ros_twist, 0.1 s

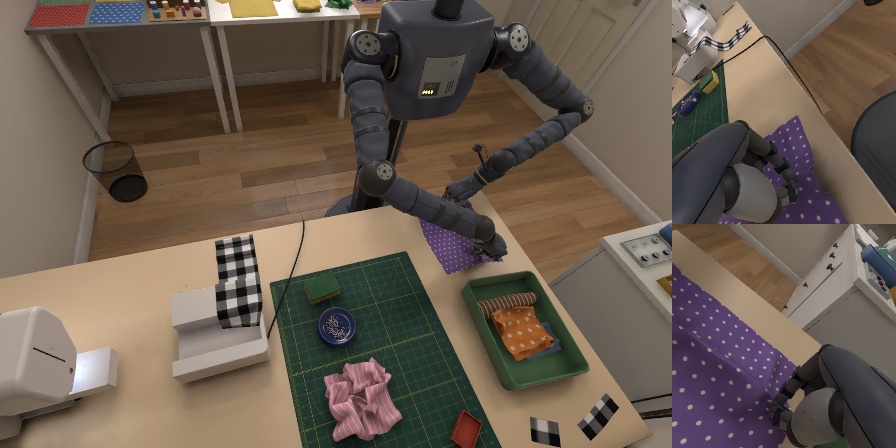R 503 90 795, 0 0 -100, 1 100 0, 0, tips 16 40 123, 17 54 124, 7 45 63, -11 43 56, -22 42 51. L 291 93 796, 1 0 -100, 1 100 0, 0, tips 17 -40 123, 19 -54 124, 7 -45 63, -10 -43 56, -22 -42 51. Base. Camera 874 -573 1677, -54 23 -81, 28 96 8

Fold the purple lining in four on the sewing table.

right_twist: {linear: {x: 0.004, y: 0.017, z: 0.068}, angular: {x: 0.00, y: 0.00, z: 0.00}}
right_gripper: {position: 0.000}
right_thumb: {thumb_x: 0.000, thumb_y: 0.000, thumb_z: 0.000}
right_index: {index_x: 0.000, index_y: 0.000, index_z: 0.000}
right_middle: {middle_x: 0.000, middle_y: 0.000, middle_z: 0.000}
right_ring: {ring_x: 0.000, ring_y: 0.000, ring_z: 0.000}
right_little: {little_x: 0.000, little_y: 0.000, little_z: 0.000}
left_twist: {linear: {x: 0.004, y: 0.016, z: 0.070}, angular: {x: 0.00, y: 0.00, z: 0.00}}
left_gripper: {position: 0.000}
left_thumb: {thumb_x: 0.000, thumb_y: 0.000, thumb_z: 0.000}
left_index: {index_x: 0.000, index_y: 0.000, index_z: 0.000}
left_middle: {middle_x: 0.000, middle_y: 0.000, middle_z: 0.000}
left_ring: {ring_x: 0.000, ring_y: 0.000, ring_z: 0.000}
left_little: {little_x: 0.000, little_y: 0.000, little_z: 0.000}
cmd_vel: {linear: {x: 0.000, y: 0.000}, angular: {z: 0.00}}
